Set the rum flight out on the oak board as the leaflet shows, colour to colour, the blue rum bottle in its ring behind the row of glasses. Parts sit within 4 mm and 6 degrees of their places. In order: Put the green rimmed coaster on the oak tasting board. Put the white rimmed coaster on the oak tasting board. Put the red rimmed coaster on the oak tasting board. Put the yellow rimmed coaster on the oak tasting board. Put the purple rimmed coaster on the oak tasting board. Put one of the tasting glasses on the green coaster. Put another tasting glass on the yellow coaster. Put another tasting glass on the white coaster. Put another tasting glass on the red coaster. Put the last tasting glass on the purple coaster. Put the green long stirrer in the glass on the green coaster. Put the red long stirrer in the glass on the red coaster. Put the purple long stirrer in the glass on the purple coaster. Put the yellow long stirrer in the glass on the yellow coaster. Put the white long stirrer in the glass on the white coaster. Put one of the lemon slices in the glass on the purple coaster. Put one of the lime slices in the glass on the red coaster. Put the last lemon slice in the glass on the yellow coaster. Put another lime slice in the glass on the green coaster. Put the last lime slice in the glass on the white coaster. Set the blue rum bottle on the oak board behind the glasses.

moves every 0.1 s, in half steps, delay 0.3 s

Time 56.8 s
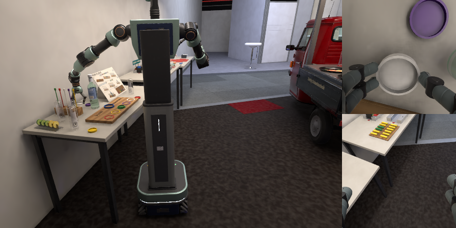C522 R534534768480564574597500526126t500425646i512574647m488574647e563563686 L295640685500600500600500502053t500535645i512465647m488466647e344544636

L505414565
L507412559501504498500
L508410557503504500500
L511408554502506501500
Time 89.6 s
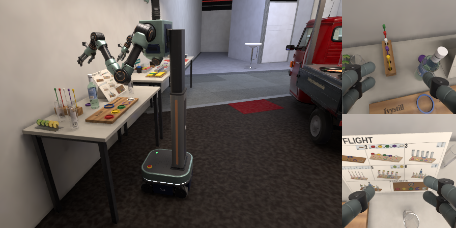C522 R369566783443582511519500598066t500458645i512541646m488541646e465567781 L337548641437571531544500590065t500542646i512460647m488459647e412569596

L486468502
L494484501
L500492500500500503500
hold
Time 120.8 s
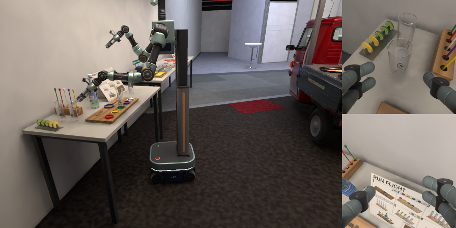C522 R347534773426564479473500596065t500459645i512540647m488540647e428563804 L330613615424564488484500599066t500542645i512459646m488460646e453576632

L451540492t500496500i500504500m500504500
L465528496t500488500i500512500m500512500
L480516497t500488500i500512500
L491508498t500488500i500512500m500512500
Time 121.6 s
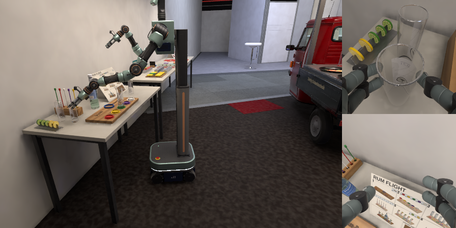C522 R347534773426564479473500596065t500459645i512540647m488540647e428563804 L315626612424564488484500599046t500532646i512469647m488470647e434567636

Li500511498
Lt500484496i500514497m500513497
hold
L503496500
L503482500m500512498
L503466500
L510442503
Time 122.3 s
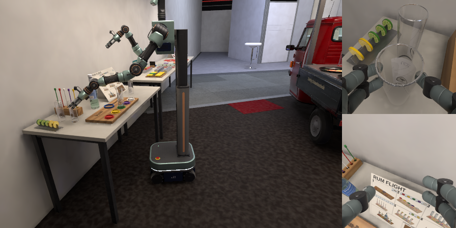C522 R347534773426564479473500596065t500459645i512540647m488540647e428563804 L315626612424564488484500599043t500531645i512470646m488471646e435567636

L527428508500504500500
L549422515500506500500
L567426522500508500500
L579444529500510500500
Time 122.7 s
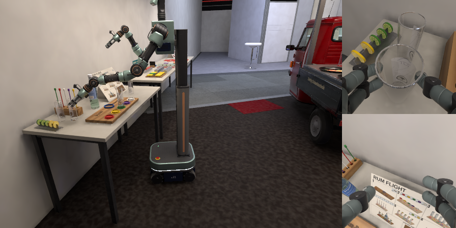C522 R346534773426564479473500596065t500459645i512540647m488540647e428563804 L316618612424564488484500599043t500530645i512470646m488471646e440570634

L588460533499512502500
L593480537502512501500
L597492538502510501500
L598504536500510500500
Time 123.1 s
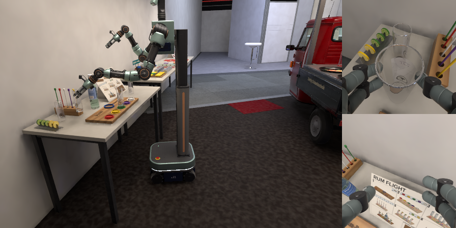C522 R347534773426564479473500596065t500459645i512540647m488540647e428563804 L331605618424565492491500600043t500530645i512470646m488471646e457576629

L598510536500510500500
L596512537500510500500
L596516537502510501500
L594518536502510501500
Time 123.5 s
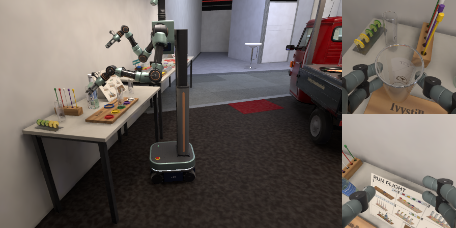C522 R346534773426564479473500596065t500459645i512540647m488540647e428563804 L352604626424564498498501600043t500530645i512470646m488471646e478578625

L594520536500510500500
L582518531500508500500
L567518525500506500500
L548518517500506500500
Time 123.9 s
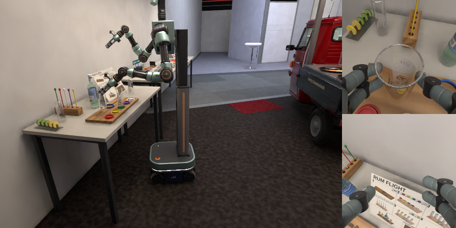C522 R346534773426564479473500596065t500459645i512540647m488540647e428563804 L372608634423564504505500600043t500530645i512470646m488471646e499575623

L530514511
L513506505
hold
hold
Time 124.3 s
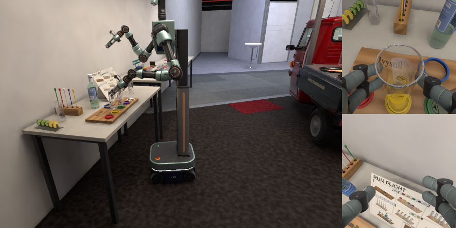C522 R347534773426564479473500596065t500459645i512540647m488540647e428563804 L385612639424564507510500600043t500530645i512470646m488471646e509572623

hold
L506506499498500499500
L508514499497500498500
L506514499
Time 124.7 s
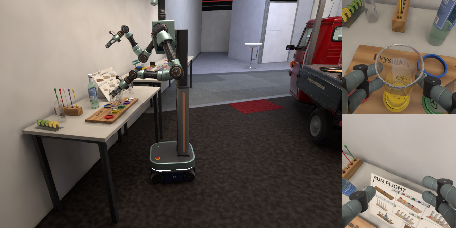C522 R346534773426564479473500596065t500459645i512540647m488540647e428563804 L386613639424564507510500600043t500530645i512470646m488471646e509572624

L503512500
L502510501
L502508501
L503504500
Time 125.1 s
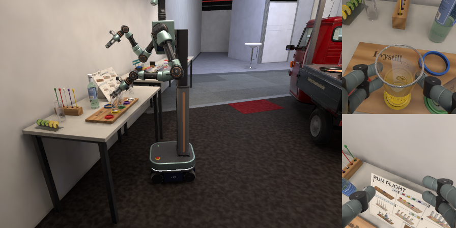C522 R347534773426564479473500596065t500459645i512540647m488540647e428563804 L386616639425565506510501600043t500530645i512470646m488471646e509573626

hold
hold
hold
Lt500488497i500510498m500510497
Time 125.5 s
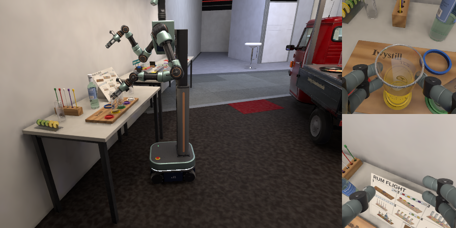C522 R346534773426564479473500596065t500459645i512540647m488540647e428563804 L386618639425565506510501600043t500530645i512470646m488471646e510573627

Lt500496499i500503499m500503499
Lt500501500i500499500m500499500
Lt500502500i500498500m500498500
Lt500503500i500497500m500497500
Lt500504500i500496500m500496500
Lt500505500i500495500m500494500
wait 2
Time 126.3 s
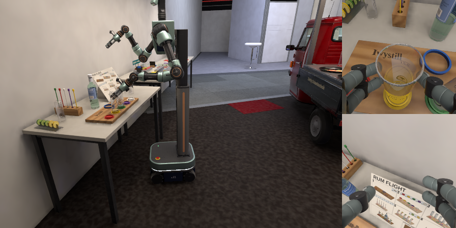C522 R347534773426564479473500596065t500459645i512540647m488540647e428563804 L387618639425565506510501600050t500534645i512467646m488468646e510573627

hold
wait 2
R502504514501498496500t500499500i500501500m500501500 L511492499
R500512533502496494500 L521482499
R497522553503494490500 L528476499
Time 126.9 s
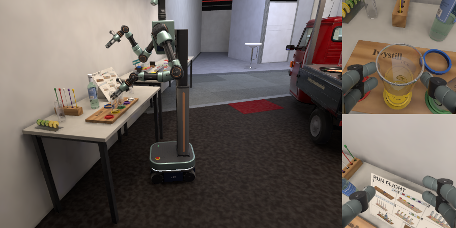C522 R347534773426564479473500596065t500459645i512540647m488540647e428563804 L387618639425565506510501600058t500538645i512463646m488463646e510573627

R491534567503492487500 L531474499
R485546577505488487500 L535470497
R480554581505484487500 L536466496
R476562583504484488500 L532466495
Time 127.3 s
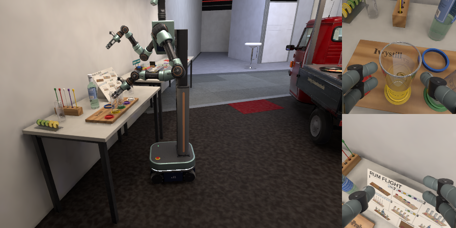C522 R345538781431569478469500595066t500458645i512541646m488541647e433557818 L391614638425565506510501600058t500538645i512463646m488463646e514568621

R474564579505484491500 L524466496
R478568577505486491500 L500460497500502500500
R482570575503488492500 L474454497501506498500
R485572575504490495500 L451442497501506498500
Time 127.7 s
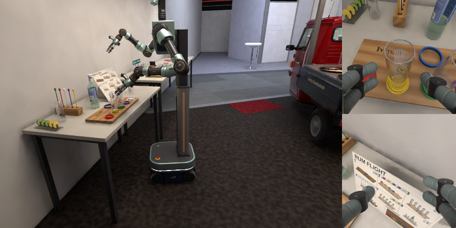C522 R341551799441576473459500591066t500458645i512541646m488541647e439551829 L398607638425565507510501600058t500538645i512463646m488463646e517558608

R489574575502494497500 L437428496500508497500
R501574574 L431422497500508497500
R512574575500502503500 L430420499500508500500
R523572571498508506500 L434420499500506500500
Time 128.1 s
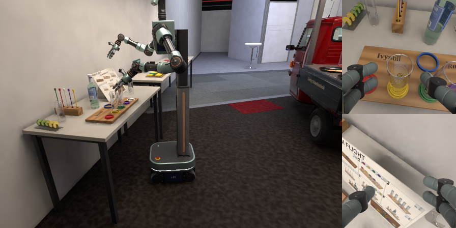C522 R336566815448580470451500587066t500458645i512541646m488541647e441550832 L391597637426566510513501599058t500538645i512463646m488463646e504555598

R531572570497512508500 L434416499500506500500
R541574568497518510500 L438412502500506500500
R545570563496522512500 L444412504502504501500
R552570561495524513500 L453404509502500504500
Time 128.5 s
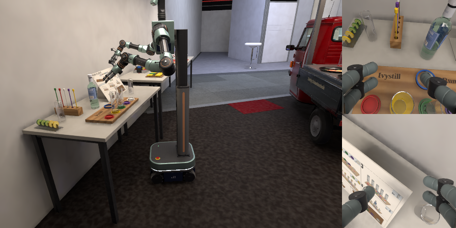C522 R339583831445578471453501589066t500458645i512541646m488541647e451548837 L375579637427567514519501598058t500538645i512463646m488463646e485559597

R556568559495526516500 L461402510
R550560549496524518500 L468400515500496503500
R542550540496522515500 L469402517499494504500
R526536525498516509500 L473416515500496503500
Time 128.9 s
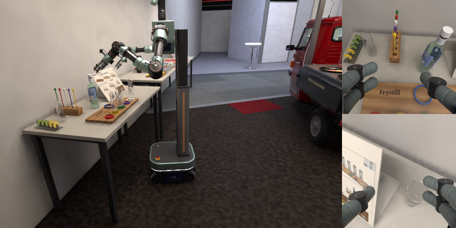C522 R348599845434572478468500595066t500458645i512541646m488541647e466543844 L363560639427566516521500598058t500538645i512463646m488463646e465564604

R516526515499512507500 L476428512
R508512506 L482448506502498501500
L489466504
L497482500499498502500
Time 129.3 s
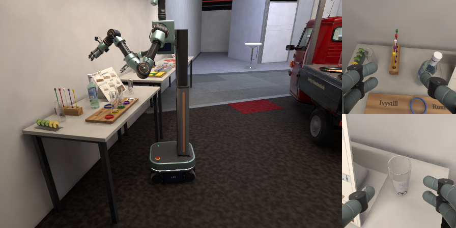C522 R355609853425565486482500598066t500458645i512541646m488541647e472543844 L356540642425565514519500598058t500538645i512463646m488463646e444564617

L501492498
hold
hold
hold
